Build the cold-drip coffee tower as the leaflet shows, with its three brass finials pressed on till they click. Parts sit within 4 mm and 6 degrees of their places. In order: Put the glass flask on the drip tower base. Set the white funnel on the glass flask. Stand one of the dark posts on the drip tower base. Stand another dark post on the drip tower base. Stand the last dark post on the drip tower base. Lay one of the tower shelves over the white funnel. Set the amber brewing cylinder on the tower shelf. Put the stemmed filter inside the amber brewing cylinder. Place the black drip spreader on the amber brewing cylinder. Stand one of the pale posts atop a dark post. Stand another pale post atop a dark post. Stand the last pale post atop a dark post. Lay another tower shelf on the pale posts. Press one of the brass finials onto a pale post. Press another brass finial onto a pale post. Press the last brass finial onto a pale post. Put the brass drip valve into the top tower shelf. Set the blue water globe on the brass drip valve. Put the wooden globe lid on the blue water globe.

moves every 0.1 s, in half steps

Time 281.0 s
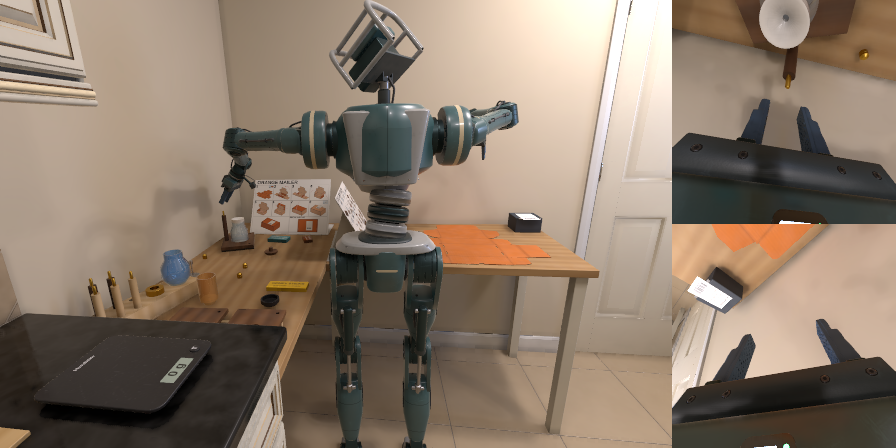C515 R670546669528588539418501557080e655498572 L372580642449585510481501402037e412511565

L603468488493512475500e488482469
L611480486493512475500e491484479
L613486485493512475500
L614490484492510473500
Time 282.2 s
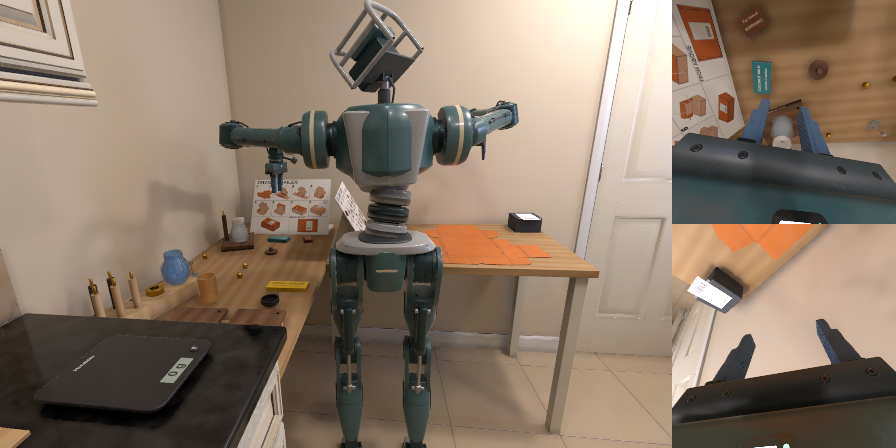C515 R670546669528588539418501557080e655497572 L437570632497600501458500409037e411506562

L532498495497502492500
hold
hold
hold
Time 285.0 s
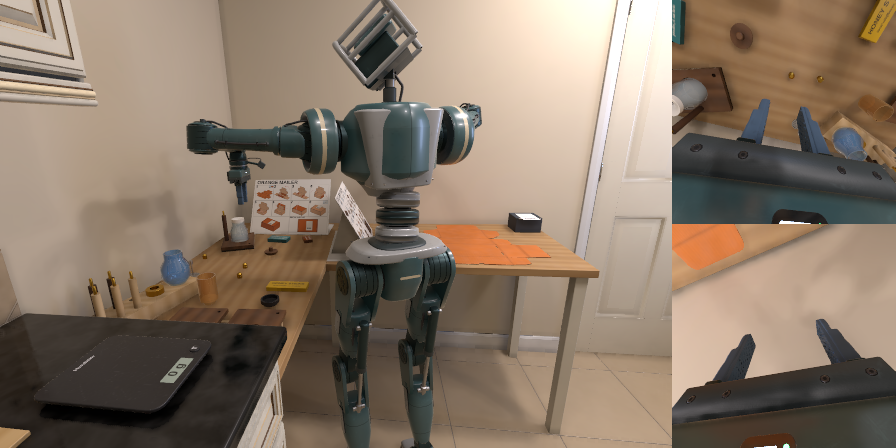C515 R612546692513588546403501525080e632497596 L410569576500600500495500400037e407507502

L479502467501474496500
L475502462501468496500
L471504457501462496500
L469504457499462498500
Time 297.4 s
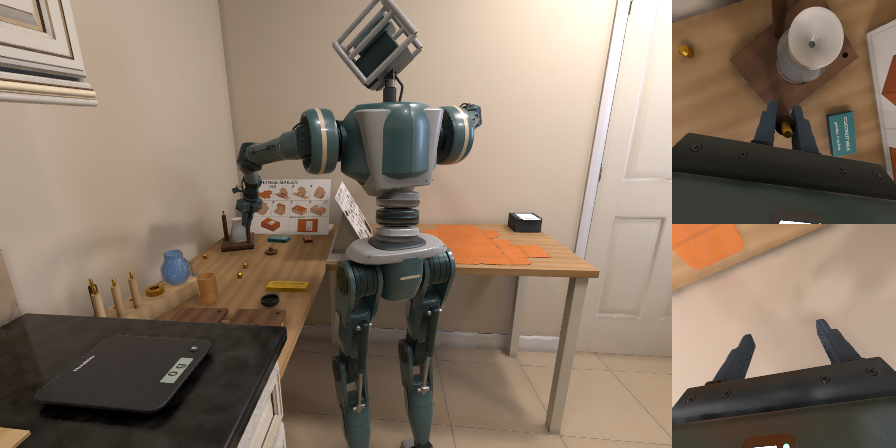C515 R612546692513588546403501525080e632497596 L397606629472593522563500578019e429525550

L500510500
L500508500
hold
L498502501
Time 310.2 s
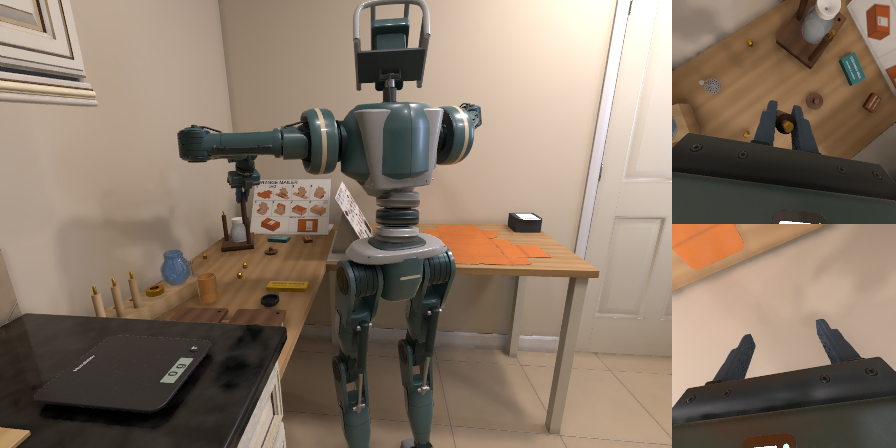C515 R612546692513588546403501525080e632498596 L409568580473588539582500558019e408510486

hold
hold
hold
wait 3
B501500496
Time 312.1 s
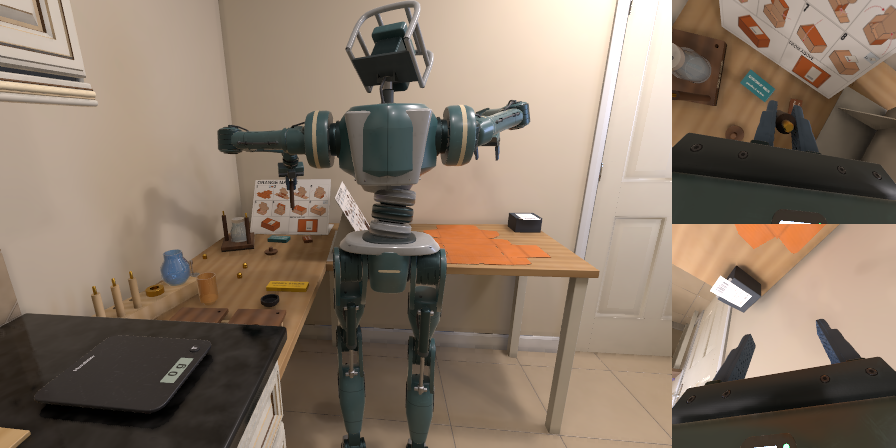C515 R683546658531588537423501563080e661498563 L452568643492588546598500518019e411510558

hold
hold
hold
hold
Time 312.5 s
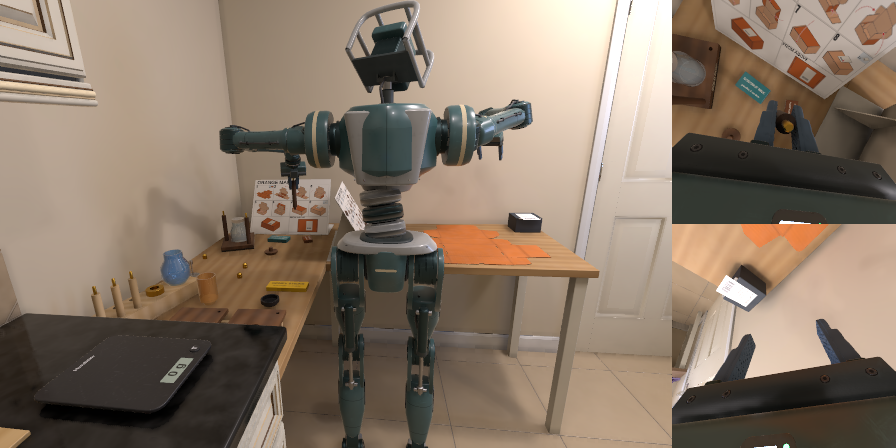C515 R685546657532588536423501564080e662498562 L453568644492588546599500517019e412510560

hold
hold
hold
L479508508500496500500
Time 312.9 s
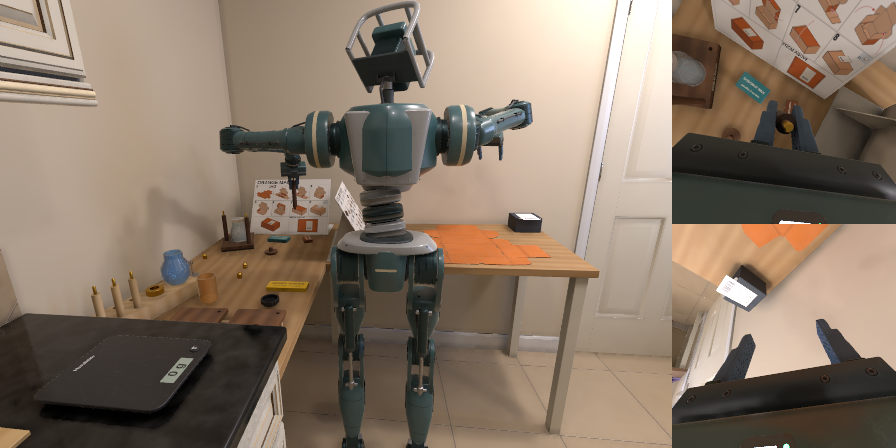C515 R685546657532588536423501564080e662498562 L453568644492588546599500517019e412510560

L455516520500490500500
L426524531500486500500
L412530538500482500500
L401534541500480500500
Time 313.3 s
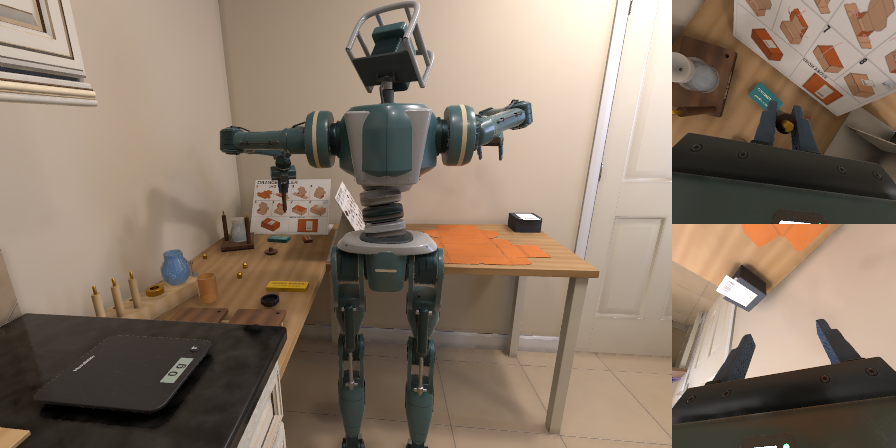C515 R685546657532588536423501564080e662498562 L438574651488588545596499528019e412511560

L400534542501480502500
L398532543501480502500
L398534543501480502500
L400534542500480500500e516498540
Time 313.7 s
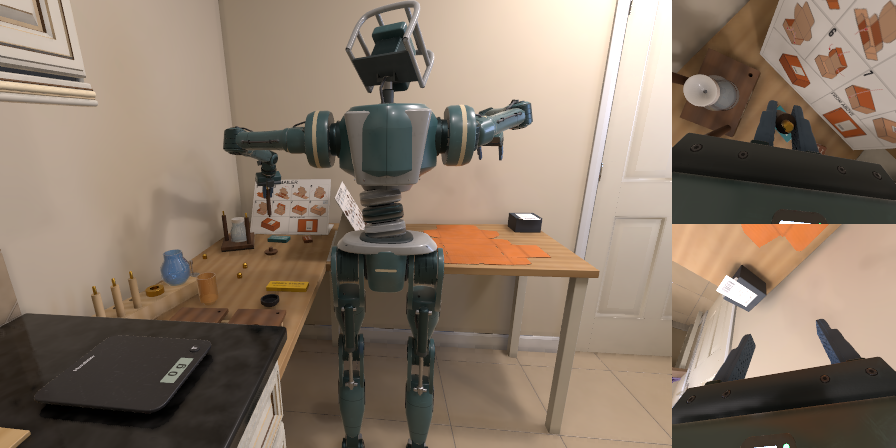C515 R685546657532588536423501564080e662498562 L417581660481588543591500541019e413511565

L400536542500480500500e520500549
L403538542501480502500e526504557
L407544539500480503500e535516563
L421548534501482502500e538528564
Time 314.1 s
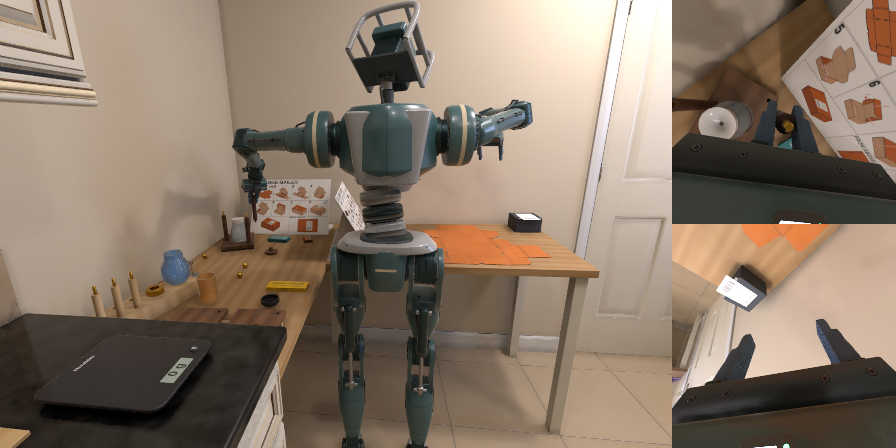C515 R685546657532588536424501564080e662498562 L397590669475588539584500554019e419513576

L438552527500484500500e542538559
L460548516e535536546
L481540508
L495524503
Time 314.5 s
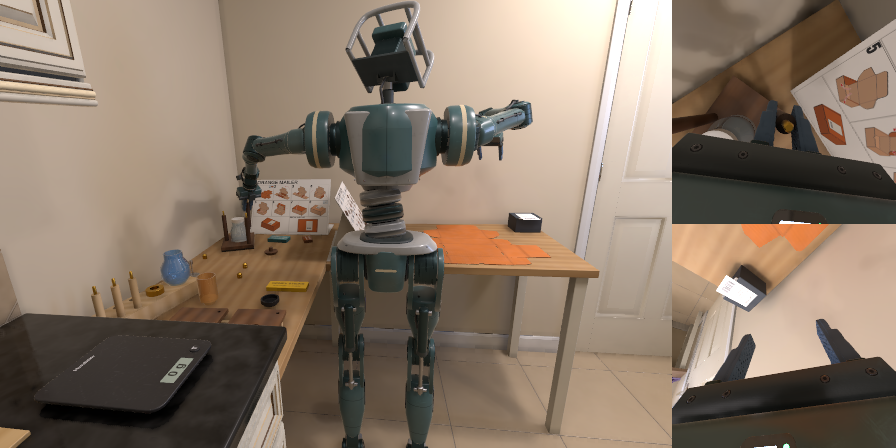C515 R685546657532588536423501564080e662498562 L389599672473588538581500558019e426520585

hold
L500500500
hold
L500500500
L500502497501500502500
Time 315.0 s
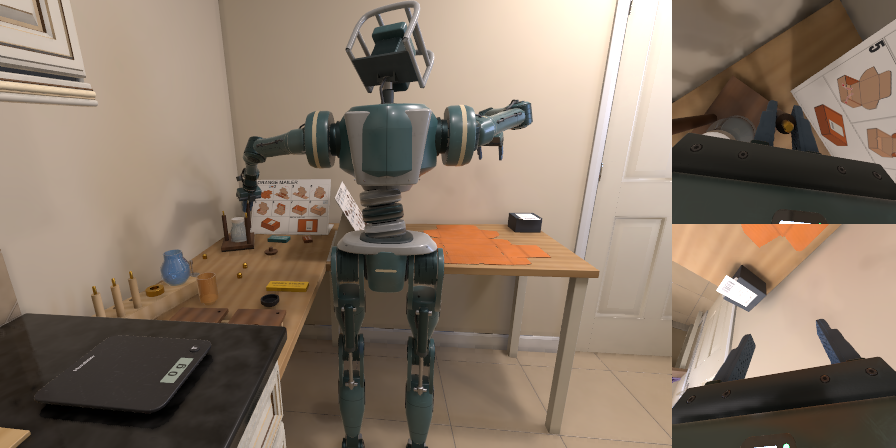C515 R685546657532588536423501564080e662498562 L389599672473588538581500558019e427521586

L502506496
L503508493503500500500
L501508492
L501508492503500500500
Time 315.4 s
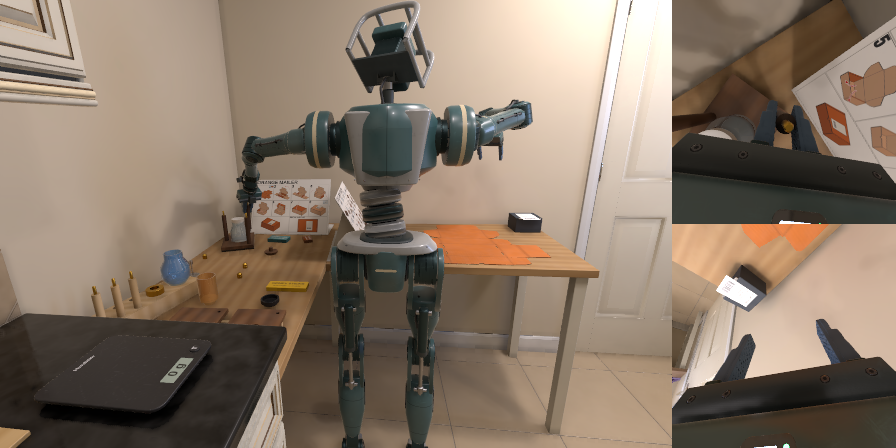C515 R685546657532588536423501564080e662498562 L389601670472588540581499558019e425520584

L503506493
L502508496
L500508497
L500512497501500502500
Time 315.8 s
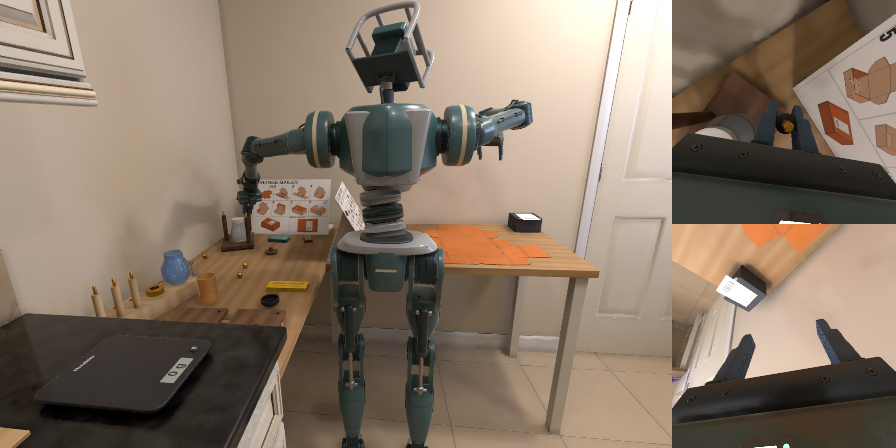C515 R685546657532588536423501564080e662498562 L390603670472587540581499558019e425521584

L499512498
L499510498
L500510500
L500510500
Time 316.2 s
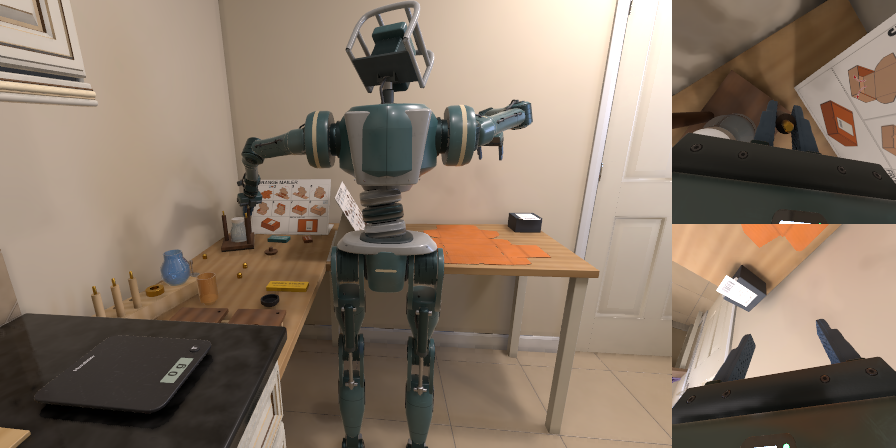C515 R685546657532588536423501564080e662498562 L390605669472587540581500558019e425522584

L501512502
L500512500
L500510500
L500506500
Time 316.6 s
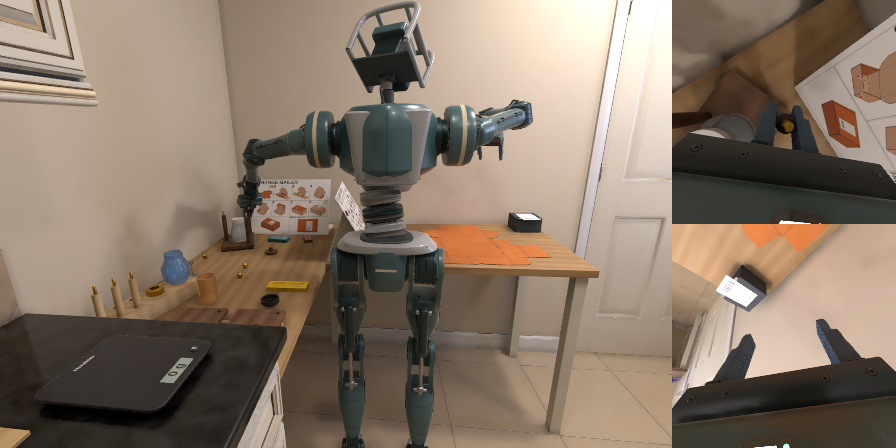C515 R685546657532588536423501564080e662498562 L390607669472587541581499558019e426523585

hold
hold
L500502500
hold
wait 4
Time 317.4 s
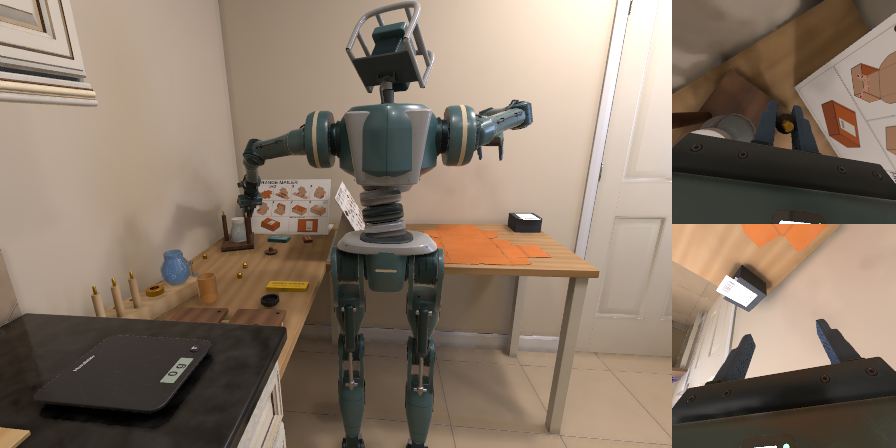C515 R685546657532588536423501564080e662498562 L390607669471587541581500558019e426523585

L500502500500500500518
hold
hold
hold
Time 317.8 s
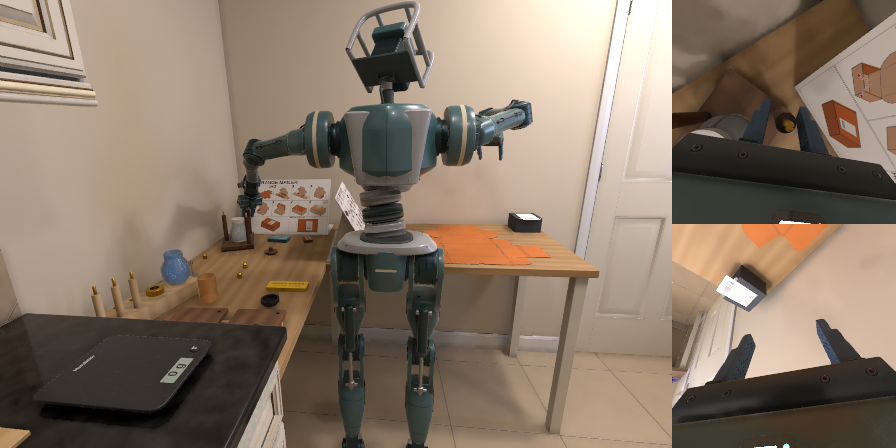C515 R685546657532588536423501564080e662498562 L390607669471587540581500558037e426523585

hold
hold
L500486500
L500464500
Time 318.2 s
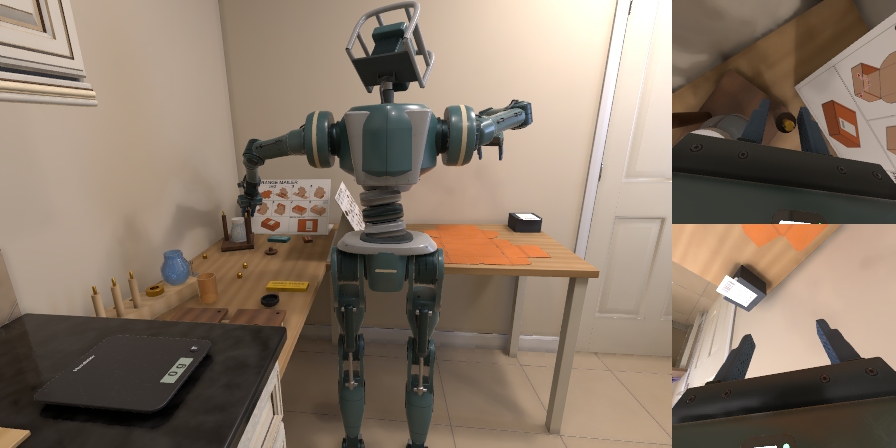C515 R685546657532588536423501564080e662498562 L390606669471587541581500558037e426523584

L500436500
L500412500
L508402497498504497500
L522400489495512496500
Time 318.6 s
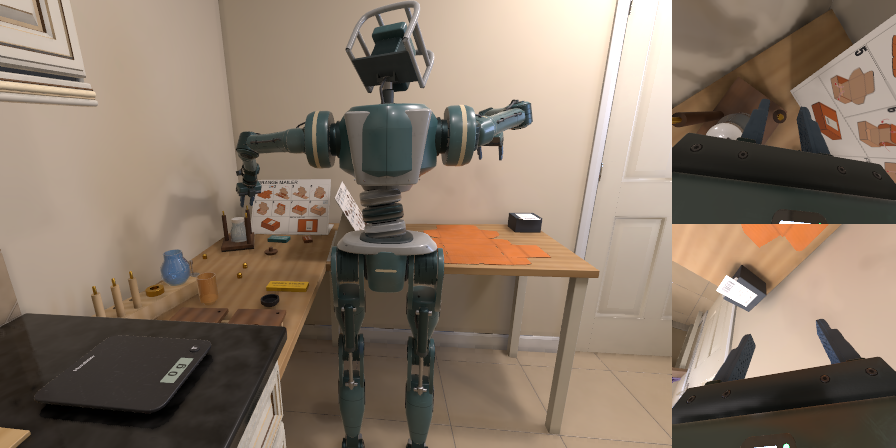C515 R685546657532588536423501564080e662498562 L390590669472587540582499557037e420515578

L547418479491522494500
L573444465488528494500
L594468455485532493500
L602484450485532493500
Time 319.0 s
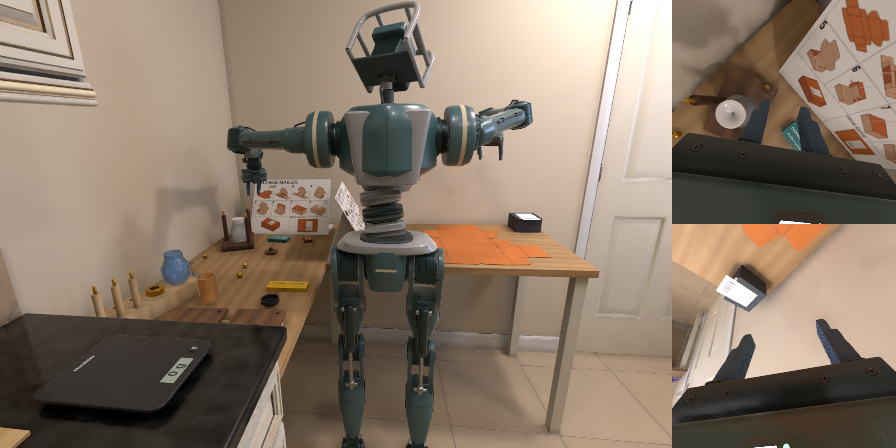C515 R685546657532588536423501564080e662498562 L404576662483591538591500541037e415511568

L603490449485532493500
L603494449487532495500
L605496447485532496500
L607496446483534497500
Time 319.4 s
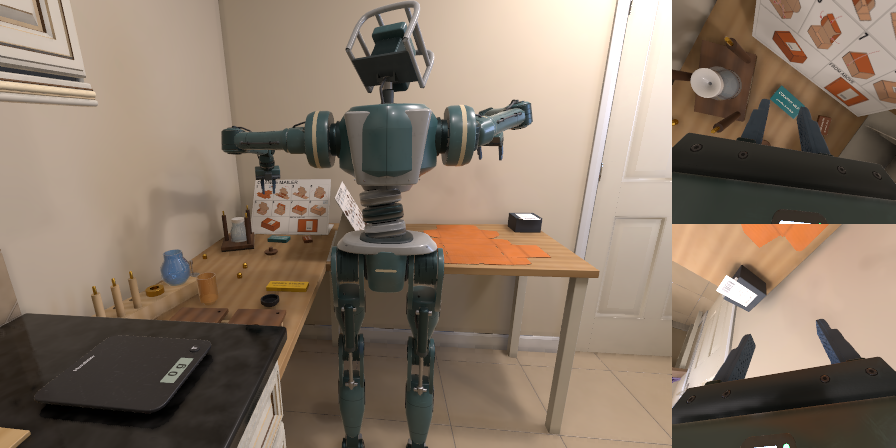C515 R685546657532588536423501564080e662498562 L425574651493595532598500520037e412511562

L605494447483534497500e500494497
Re499496498 L604496446483532497500e501490504
L602496447483532497500
L602494447484532499500
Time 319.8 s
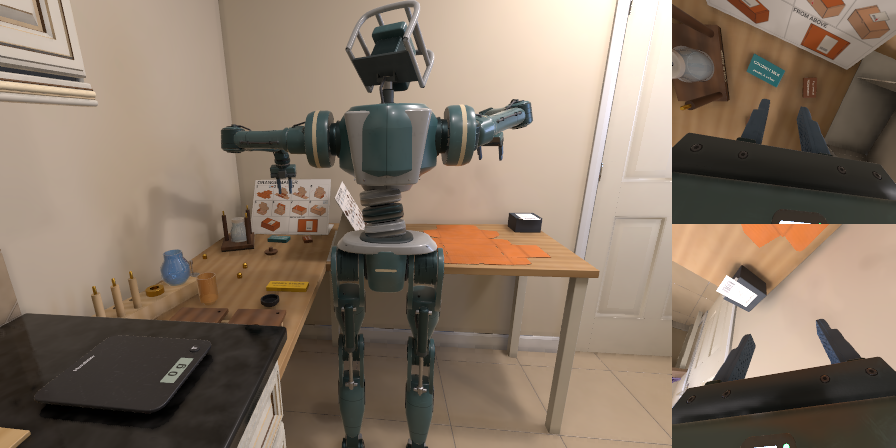C515 R685546657532588536423501564080e662497562 L446573640500598522600501496037e412510562

L602492447483532500500
L602492447484532502500
L601492448484532502500
L599494446485532503500e525478549
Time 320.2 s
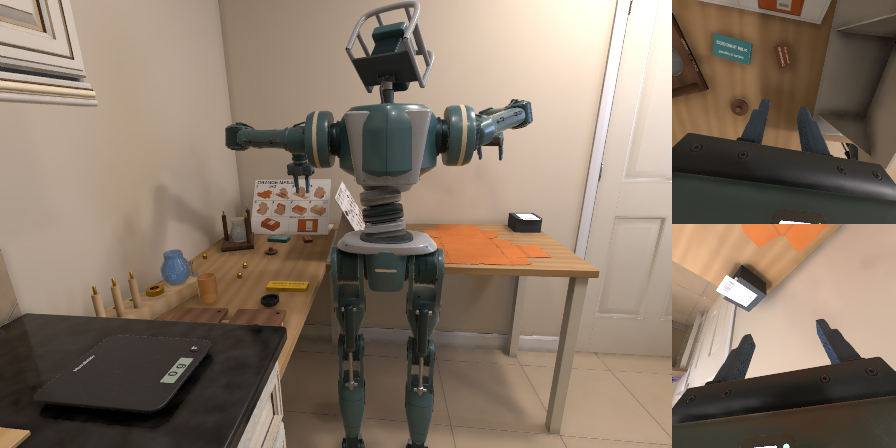C515 R685546657532588536423501564080e662497562 L467571629502599511596501473037e415508568

L594494450487530502500e526480550
L582492456490528503500e530480550
L568494464490522503500e527486545
L550496474492516503500e523490535
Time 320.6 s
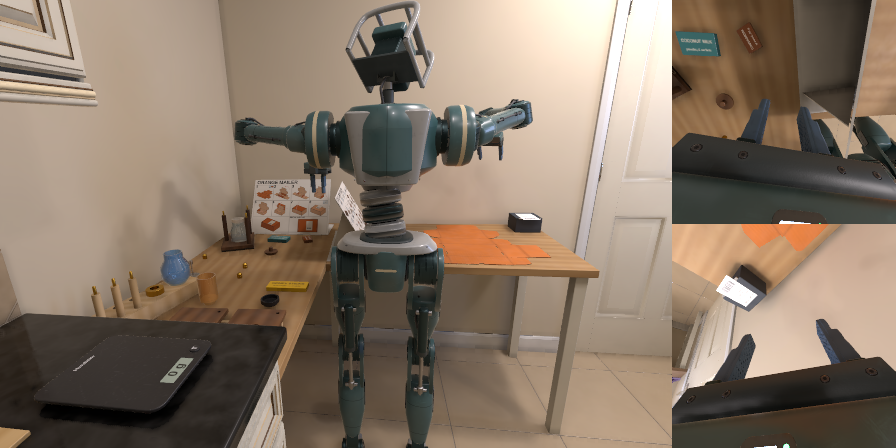C515 R685546657532588536423501564080e662497562 L484570619501600502589500455037e421504579

L533498484496510501500e516494523
hold
hold
L500500500500500500500
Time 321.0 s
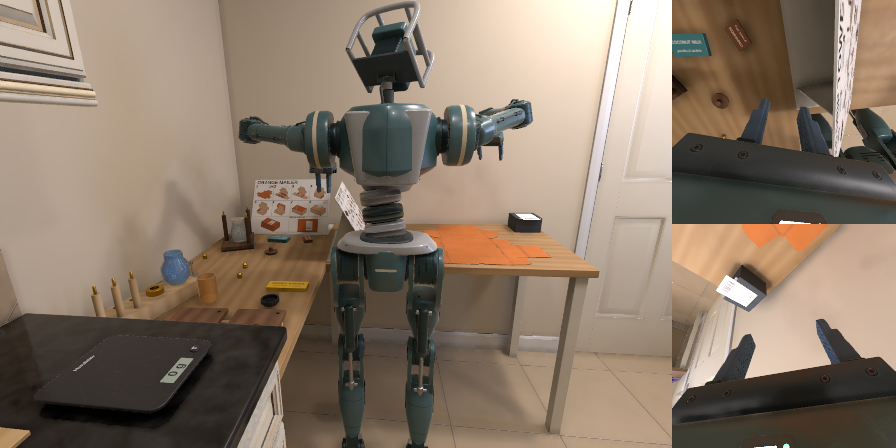C515 R685546657532588536423501564080e662497562 L488570617500600500587500451037e423503582

L500500500
B499500502
B497499508
B493497518
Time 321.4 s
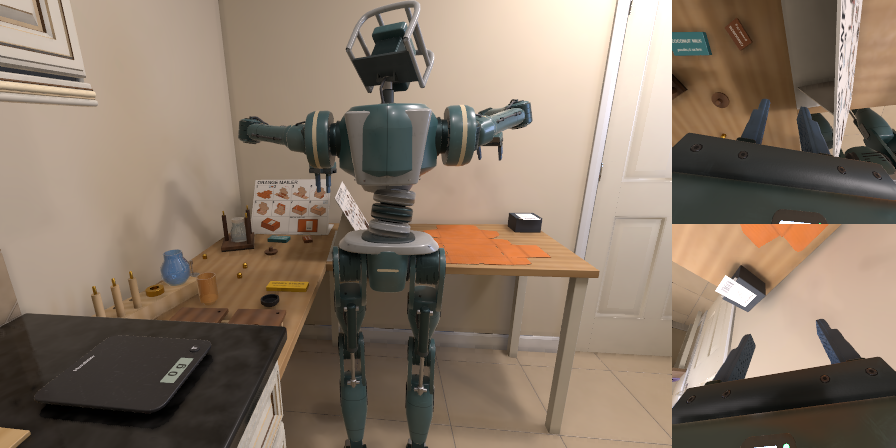C515 R684546658531588536423501564080e661497562 L488570616500600500587500451037e423503580

B488495528
B484493538
B481492547
B478490555
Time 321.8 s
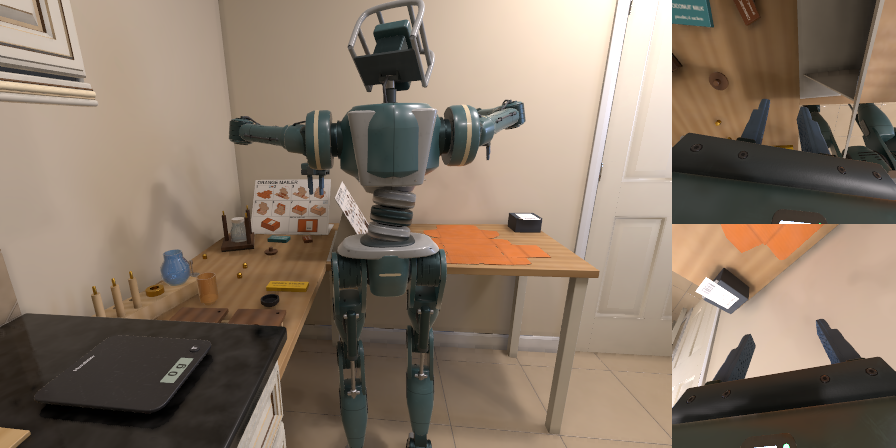C515 R670546665528588540417501556080e657497568 L479570604500600500592500460037e418503562

B475489562
B473487568
B471486574
B469485579
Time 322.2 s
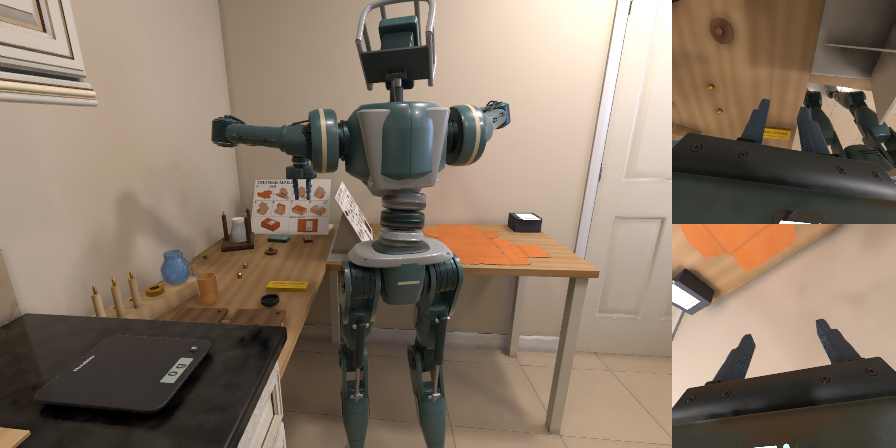C515 R643546676520588544408501539080e649497578 L467570579500600500598500479037e415503526

B468484582
B467484583
B466484585
B466484585
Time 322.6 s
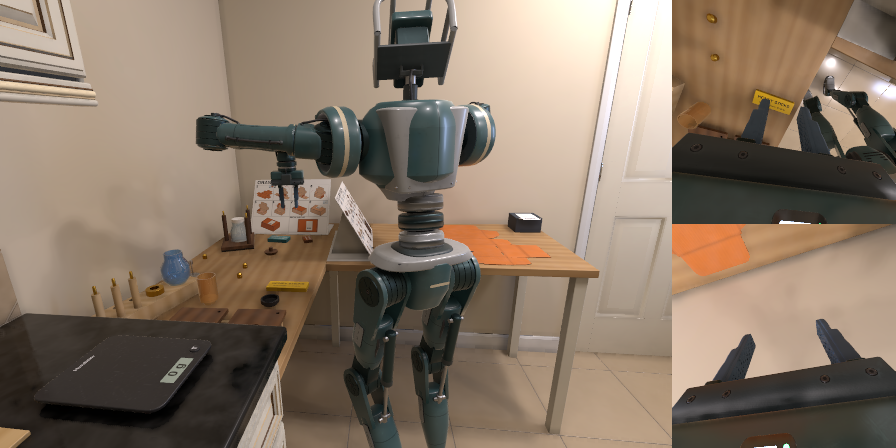C515 R606546681508588547401501515080e635497588 L459570545500600500600500503037e422503481

B467484583
B468484581
B470485578
B472486573
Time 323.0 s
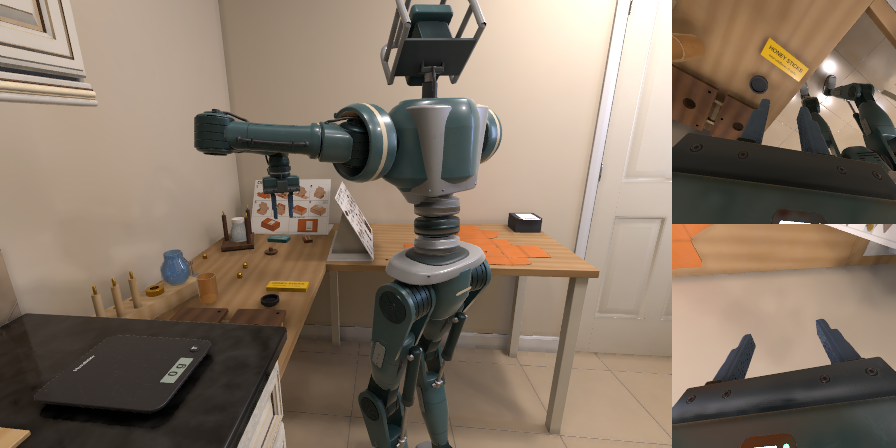C515 R570546678497588548400501492080e621497594 L459570511500600500596500526037e438503440

B474488566
B476489560
B479491553
B482492545
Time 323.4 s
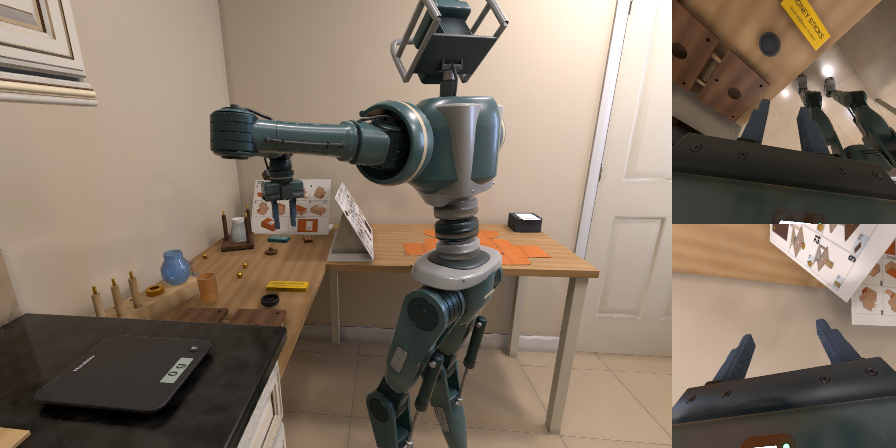C515 R544546670489588547403501474080e608497597 L465570486500600500590500543037e456503412

B485494536
B489496526
B494498516
B498499507
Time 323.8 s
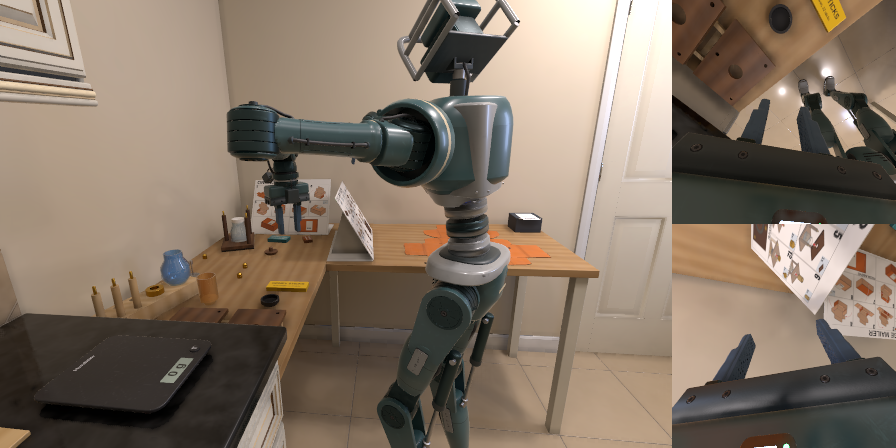C515 R533546665485588546406501466080e603497597 L469569474500600500586500550037e466503400

B501499506
B504498512
B507497523
B510497533
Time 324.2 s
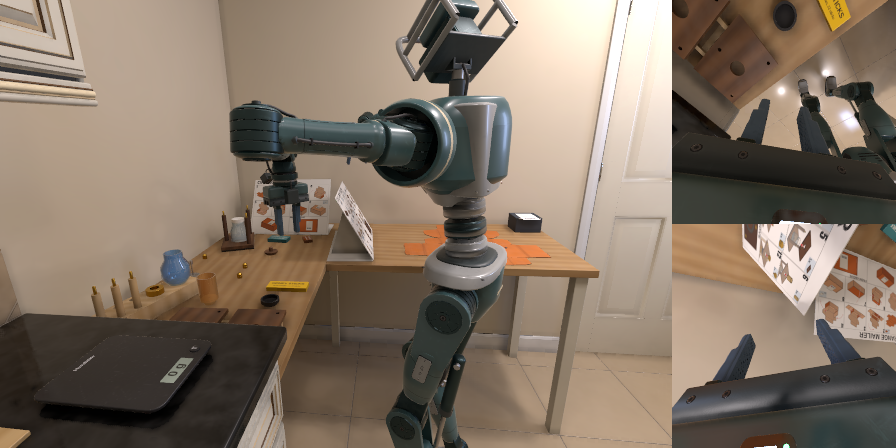C515 R525546664483588545407501463080e598497599 L468569472500600500585500553037e468503398

B513496542
B516495549
B519494557
B521494565
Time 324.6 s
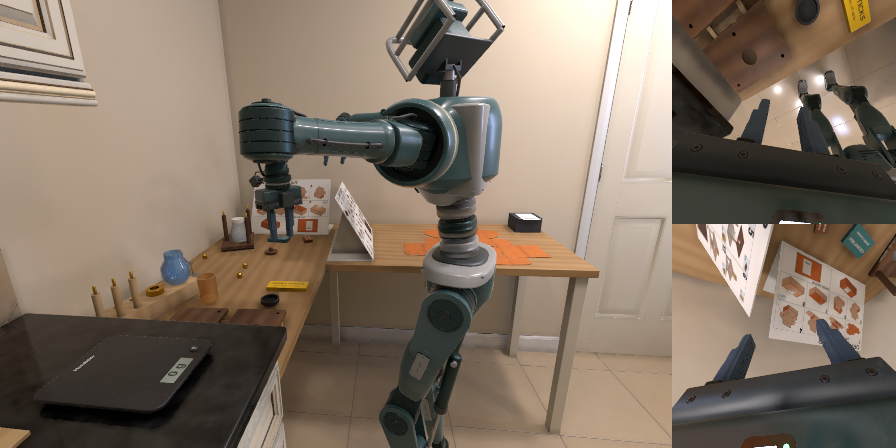C515 R495546660477588542413501450080e576497605 L465569461500600500576500565037e475503388

B523494570
B524493575
B526493580
B527492583
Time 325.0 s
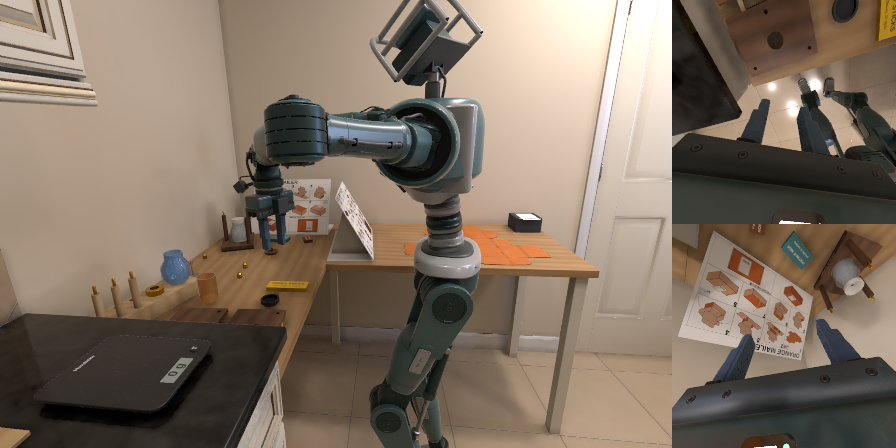C515 R449546645468588536426501433080e540497609 L462570445500600500561500579037e489503375

B528492585
B528492585
B527493584
B527493583
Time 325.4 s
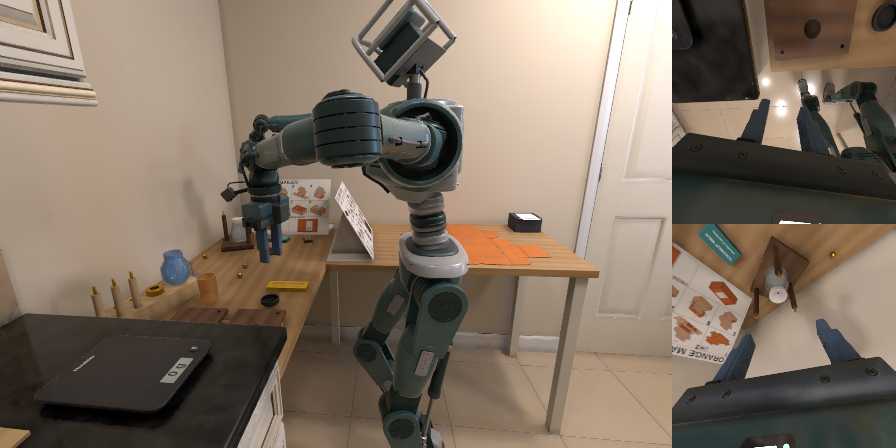C515 R403546616461588527445501417080e500497604 L464570425500600500539500592037e507503364

B526493581
B525493578
B524493573
B522494567
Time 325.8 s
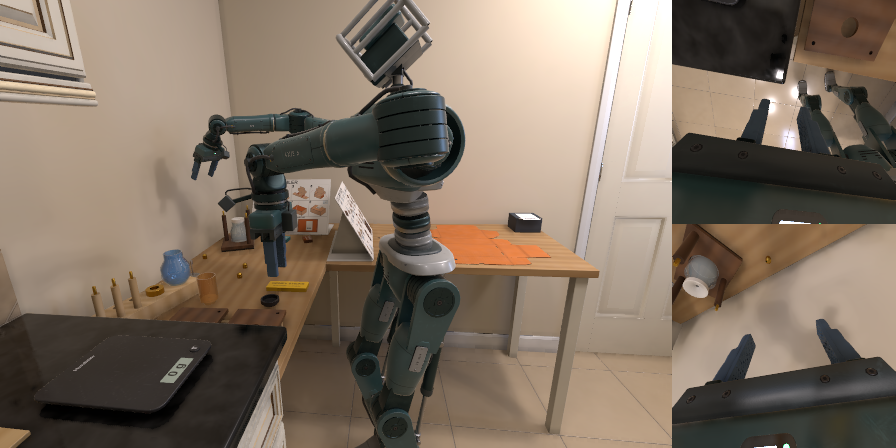C515 R367546580455588518465501406080e465497590 L471570408500600500518500598037e526503359

B520494560
B517495553
B514496545
B511497536
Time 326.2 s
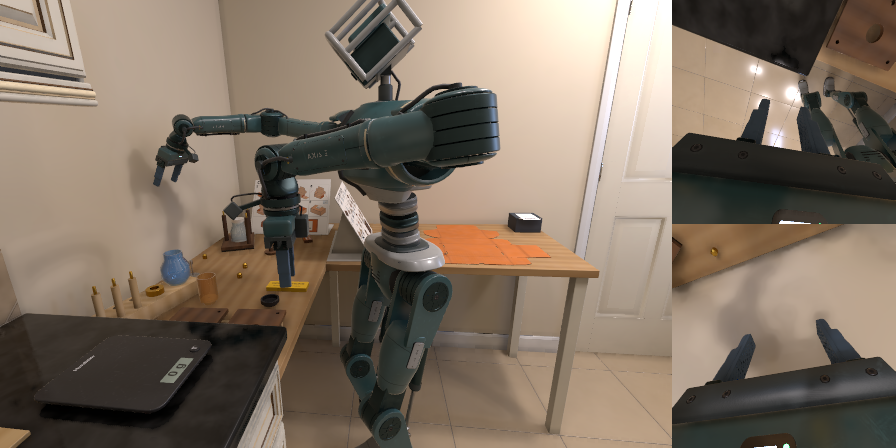C515 R348546551453588511480501402080e442497576 L477570397500600500502500600037e539503357

B508497526
B506498517
hold
hold
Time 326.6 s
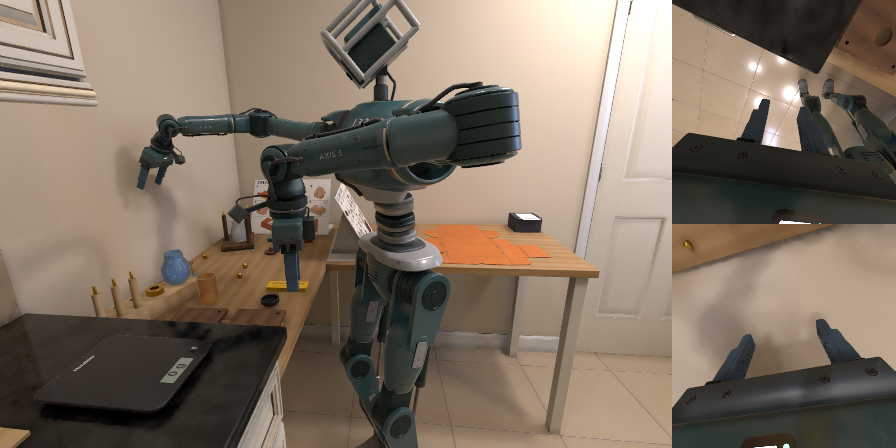C515 R342546540453588508486501401080e435497570 L480570394500600500496500600037e544503357

hold
hold
hold
hold
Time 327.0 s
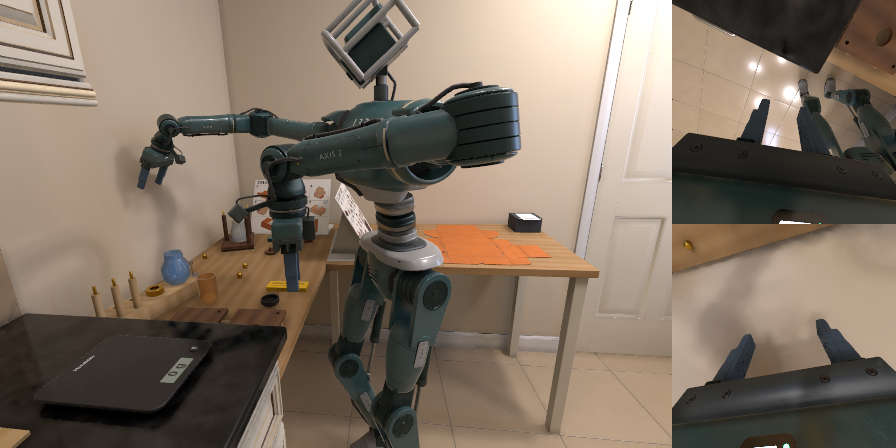C515 R342546540452588508485501401080e436497570 L480570394500600500497500600037e544503357

R517510487500506498493
R536522472500514498500
R557534454500524498493
R570542443500530496500
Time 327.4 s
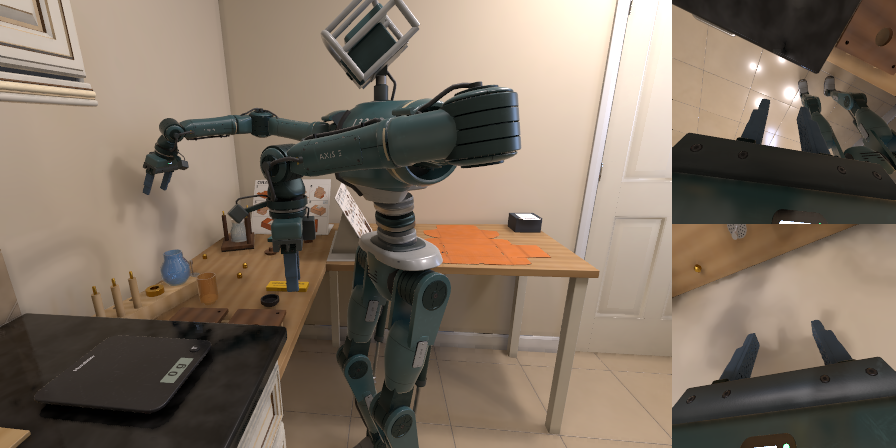C515 R351551533455588513474501404069e436497571 L480570394500600500497500600037e544503357

R578548439498532494493
R580550437498532494500
R580550437498532494500
R580550435498532496500
